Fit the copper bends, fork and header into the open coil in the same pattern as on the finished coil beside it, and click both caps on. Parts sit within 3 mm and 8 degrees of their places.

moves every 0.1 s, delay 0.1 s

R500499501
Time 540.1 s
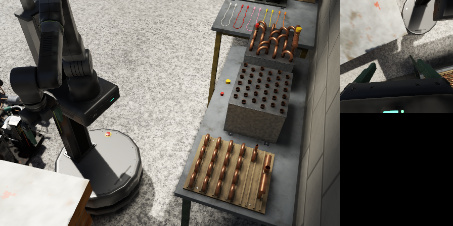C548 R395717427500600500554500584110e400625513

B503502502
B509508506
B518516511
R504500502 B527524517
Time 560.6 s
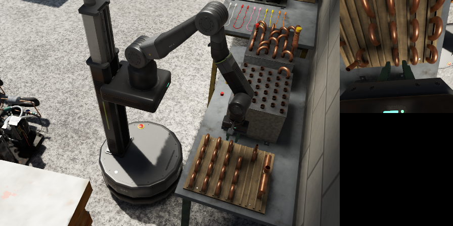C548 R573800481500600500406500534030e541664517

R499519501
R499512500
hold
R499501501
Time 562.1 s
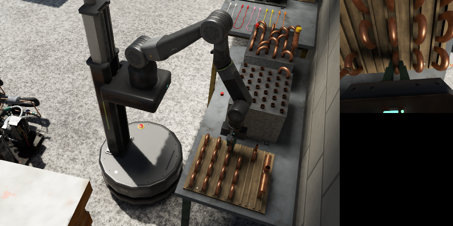C548 R573806481500600500406500534014e543667517

R500465501
R500455504500498500500
R501448507500495500500
R503446511500491500500
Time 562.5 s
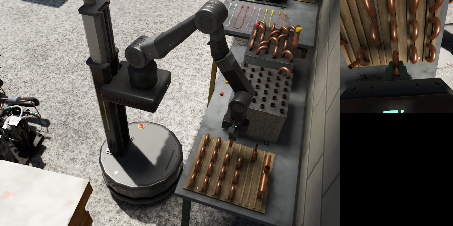C548 R573790482500600500405500532014e534654522

R505447515500487500500
R506449519500485500500
R507451523500485500500
R509454528500485500500
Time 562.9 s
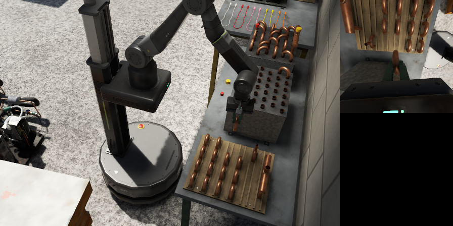C548 R575767489500600500401500512014e523642533

R510457532500485500500
R512462537500485501500
R513467541500485501500
R514472544501485500500
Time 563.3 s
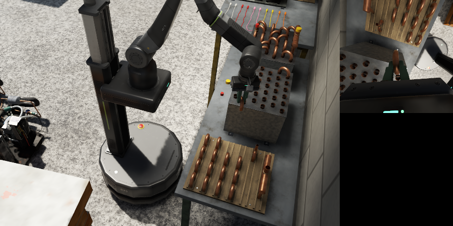C548 R580749504500600499401500489014e516635544

R514476547501485499500
R515482549500486500500
R516487550500485500500
R517492551501485500500
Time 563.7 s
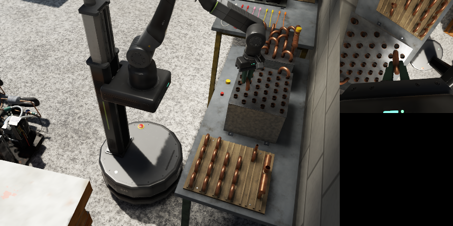C548 R587740525500600499406499467014e513632554

R516496551501485500500
R516500551501485500500
R516503551501486499500
R516508551500487499500
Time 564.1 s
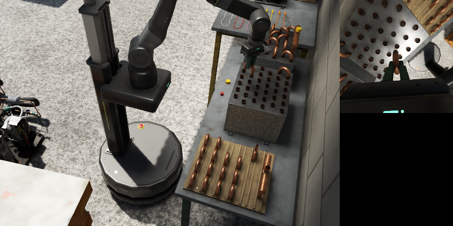C548 R594739548499600500416499446014e516634562

R515512550500489500500
R514518547501493500500
R513521542
R508522529
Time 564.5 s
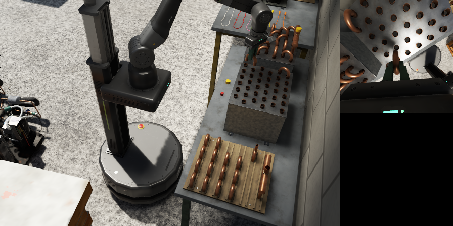C548 R601745570500600500424500435014e523639572

R504521516
R501515505
R499510500
R498504499
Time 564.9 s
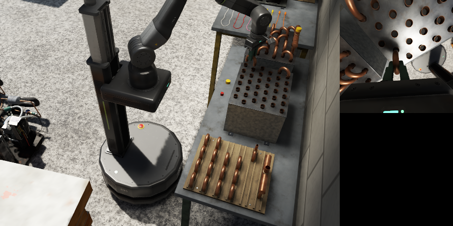C548 R603754576500600500424500435014e527642574

hold
hold
R499499499
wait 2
R498499499
R498499498
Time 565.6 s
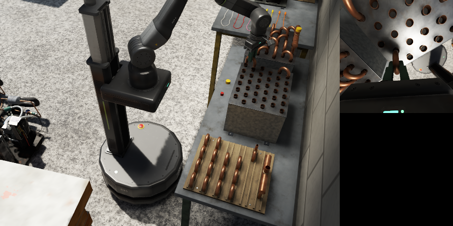C548 R603755576500600500424500435014e528642574

hold
hold
hold
R498504500
R498509500
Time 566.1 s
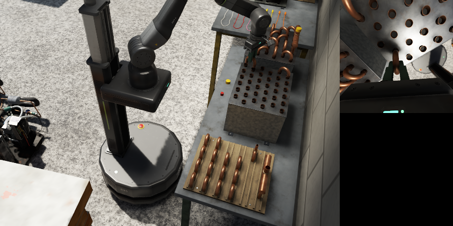C548 R603755576500600500424500435014e528642574

R499511499
R499510499
R499509499
R498508499
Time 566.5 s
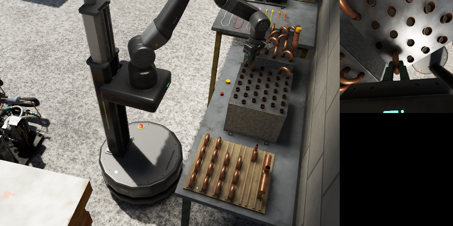C548 R603760576500600501424500435014e530644575

R498505499499500500500
hold
hold
R499503499499500500516
hold
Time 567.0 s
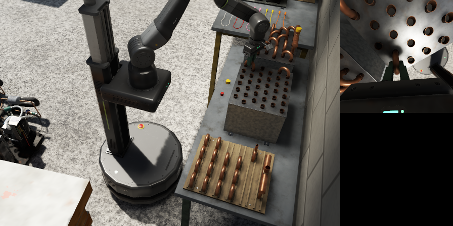C548 R603761576500600500424500435014e531644575

hold
hold
hold
R498498500
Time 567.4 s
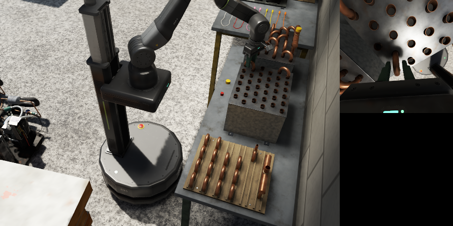C548 R603762576500600500424500435030e531645575

hold
hold
hold
R499493499
R499486499
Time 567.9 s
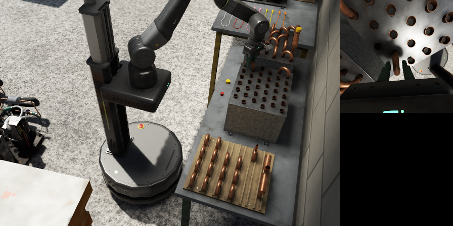C548 R603761576500600499424500435030e530644575

R498479499
R497477496
R492478485
R485482472501501500500
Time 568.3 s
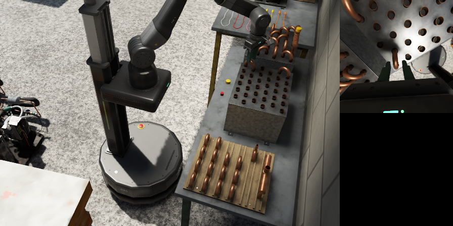C548 R602752573500600499424500435030e525640573

R479486461501507500500
R475491454500513500500
R475496451499516500500
R475499451500517500500
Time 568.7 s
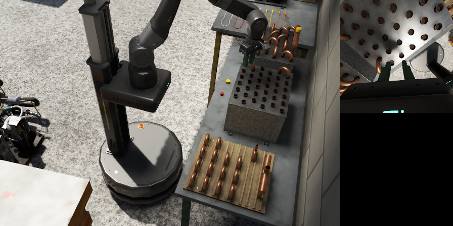C548 R592748554500600500414500449030e518635564

R474501451500517500500
R474503451499517500500
R475506452499517500500
R475509453500516501500
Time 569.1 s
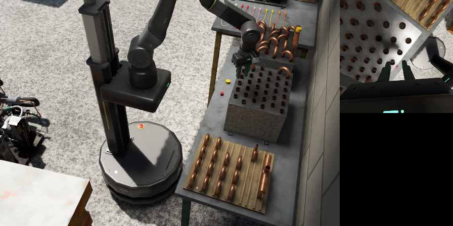C548 R583749535500600500405500470030e514633557

R475511453500516500500
R475514453499517500500
R476518454499517500500
R477521456500516500500
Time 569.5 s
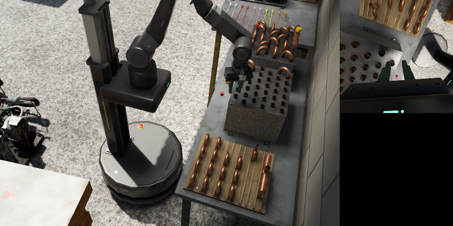C548 R571756511500600500400500498030e513634545

R478525458500516500500
R479530460499517500500
R481535465499517501500
R483540470499515501500
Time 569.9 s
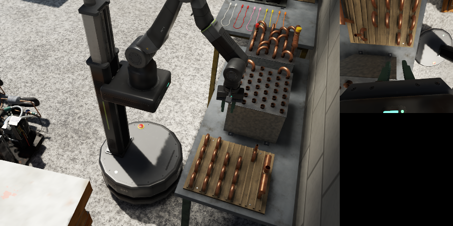C548 R563767495500600500402500521030e517637536

R488545477499510500500
R491546485500505499500
R495539492500502500500
R497529497
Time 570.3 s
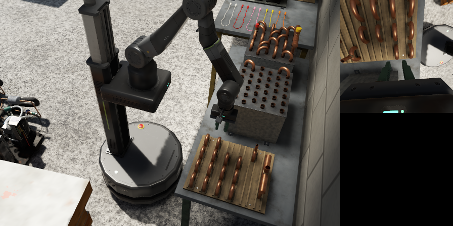C548 R559789486500600501406500533030e529650522

R499519500
R499511501
R500505501
hold
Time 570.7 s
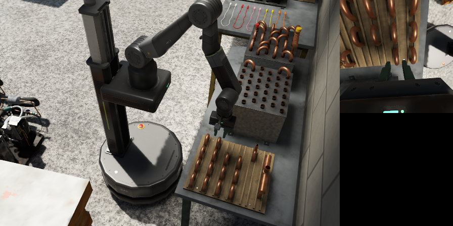C548 R559795485500600500406499533030e533655520

hold
hold
R499499501
hold
R499499502
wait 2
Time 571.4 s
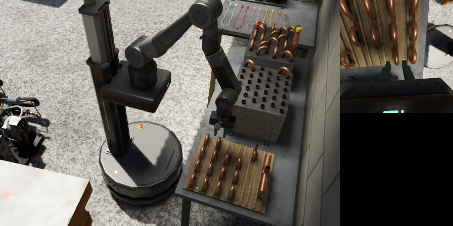C548 R559795486500600500406500533030e533654520

R500499501
hold
R499501501
R499508501
R499516501
R500524500
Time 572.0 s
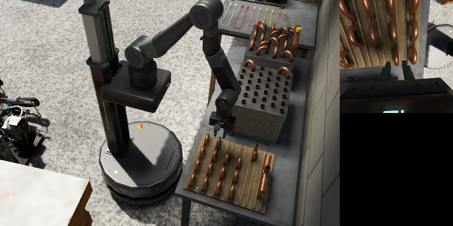C548 R559799486499600500406499533030e535657519

R500526500
R499520501
R499511501
R499504501
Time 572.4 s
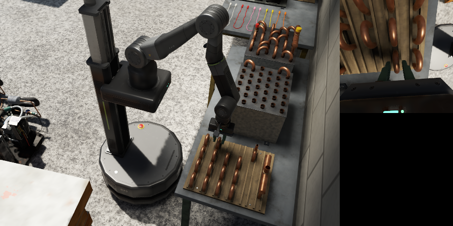C548 R559808486500600500406499533030e540664516

hold
hold
R500500500500500499470
hold
hold
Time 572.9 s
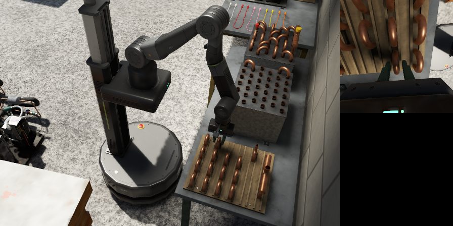C548 R559808486500600500406500533030e540664516

hold
hold
hold
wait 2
R499493501
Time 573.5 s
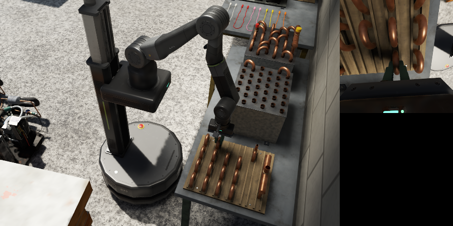C548 R559808486500600500406500533014e540664516

R499485501
R500474501
R500465502
R501455504
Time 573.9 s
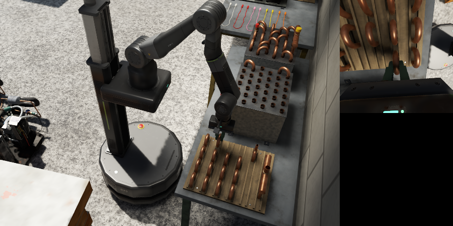C548 R559800486501600500406500533014e537659518

R503448506
R506446509
R509447513
R511449516
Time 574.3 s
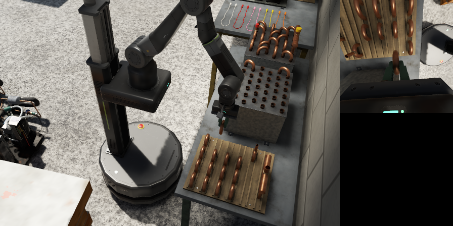C548 R561778489501600500406500533014e525645527

R513451520
R517454524
R520458528
R523463532
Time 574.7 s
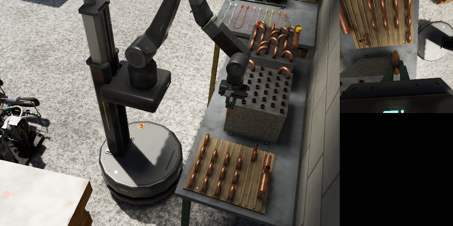C548 R569754500500600500406500533014e513634541

R525467535
R527472538
R528477541
R529482542500500500500
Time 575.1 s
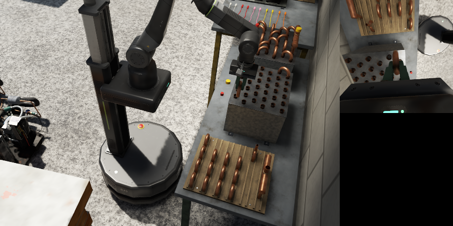C548 R579743514500600500406500533014e511632547

R530487543
R531492544
R531496544
R531501543
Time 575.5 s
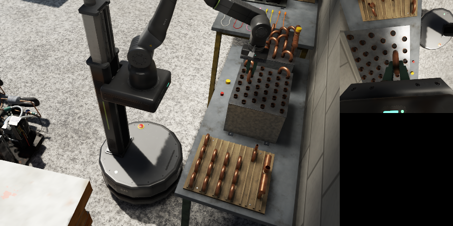C548 R595738536500600500406500533014e517634557

R531504543
R531508544
R530512543
R528517540
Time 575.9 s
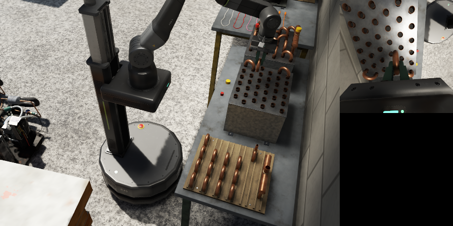C548 R609742556500600500406500533014e527641565

R525521535
R517522524
R509521513
R503516505
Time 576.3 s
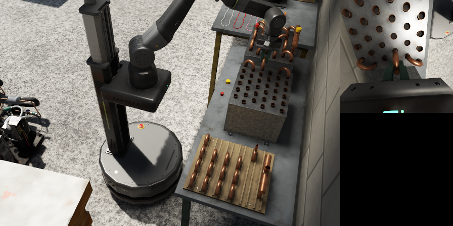C548 R617752567500600500406500533014e536648571

R500510501
hold
R499500499
hold
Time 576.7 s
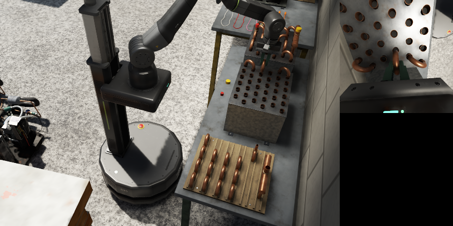C548 R617755568500600500406500533014e537649571

hold
hold
R498499499
R498499498
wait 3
R499503499
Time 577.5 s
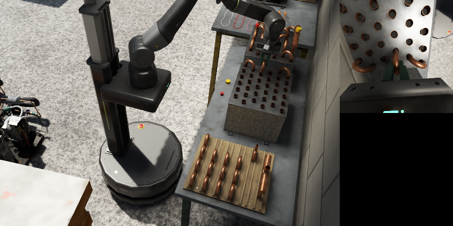C548 R617755567500600500406500533014e537649571

R499507499
R498510499
R498510499
R499509500
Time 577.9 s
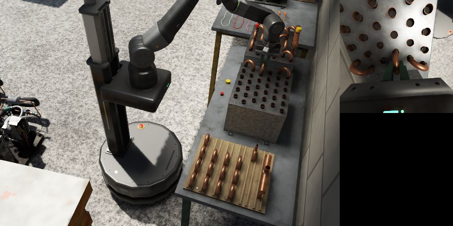C548 R617758567500600500406500533014e538650571

R499508499
hold
R499500499
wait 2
R499500499500500500516
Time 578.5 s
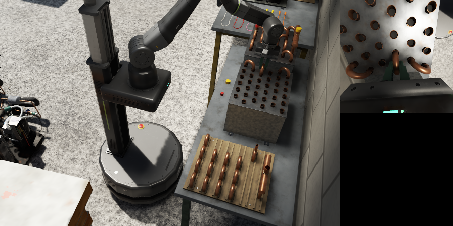C548 R617761567500600500406500533014e540651571

hold
hold
hold
hold
R498499500
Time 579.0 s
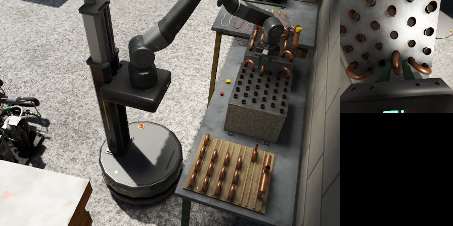C548 R617761567500600500406500533030e540652571

hold
hold
hold
R499493500
R499485499
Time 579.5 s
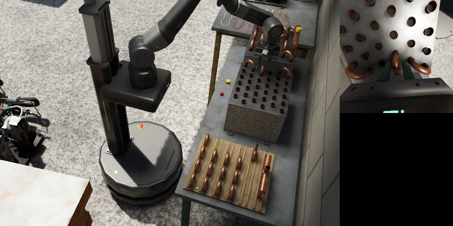C548 R617761567500600500406500533030e540651571

R498476498
R495471495
R485471486
R474475474
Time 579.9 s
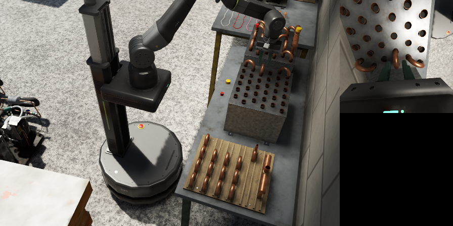C548 R614749564500600500406500533030e533646569

R466483465
R463492462
R461498460
R461502460
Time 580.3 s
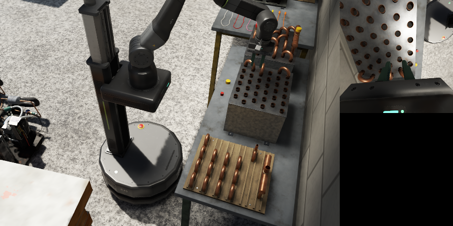C548 R599745548500600500406500533030e522637561

R461506460
R461509461
R461511461
R462512462
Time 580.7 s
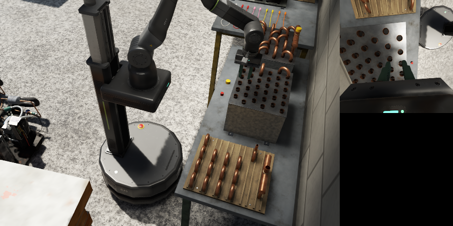C548 R583749530500600500406500533030e514633554

R463515462
R463518462
R464520463
R465522465
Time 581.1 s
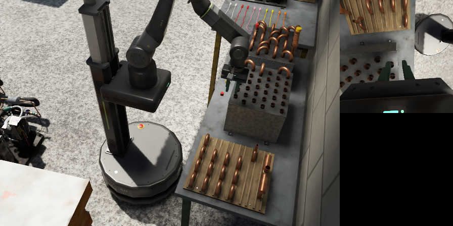C548 R567757513500600500406500533030e511632546

R466526466
R467529467
R469534469
R472537472
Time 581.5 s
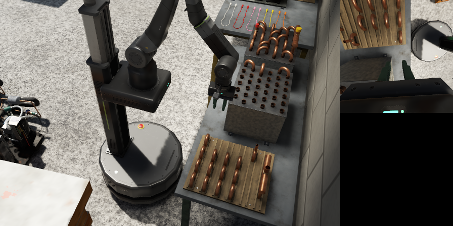C548 R553770498500600500406500533030e514636536

R477542478
R483544483
R490539491
R495530497
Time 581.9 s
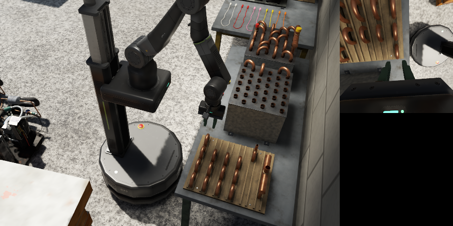C548 R545789490500600500406500533030e524646523

R498519500
R499511500
R500505501
R500501501
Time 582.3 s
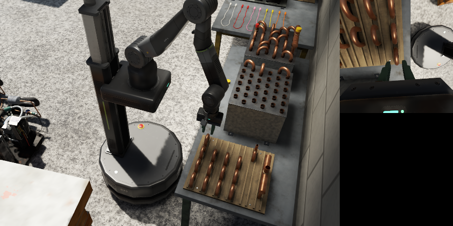C548 R545795490500600500406500533030e528650520

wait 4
R500500501
R500500502
hold
hold
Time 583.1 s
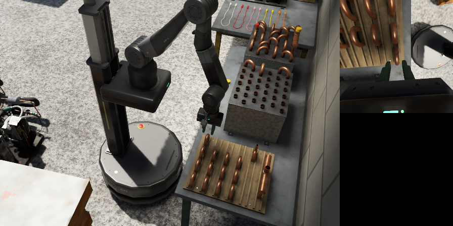C548 R545795491500600500406500533030e528650521

hold
R499508501
R499517501
R499524501
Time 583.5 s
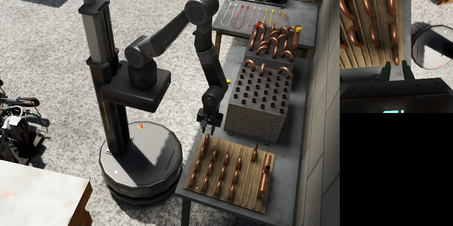C548 R545799491500600500406500533030e531653519

R499526501
R499521500
R499512500
R499504501
